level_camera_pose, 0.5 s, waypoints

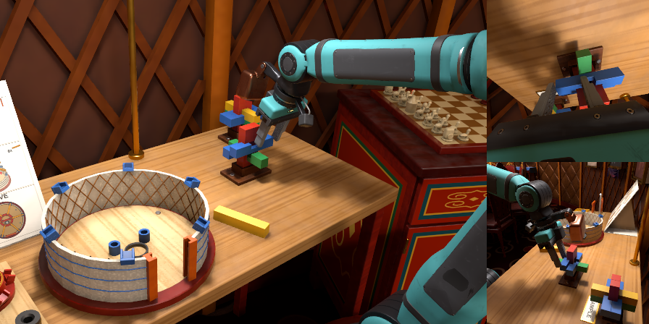R 94 511 1069, -23 94 26, -74 0 -67, 47. Camera 611, 3 48 88, 100 -7 0
R524628517477594526426500433047

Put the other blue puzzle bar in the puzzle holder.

R524631517477594526425500433037
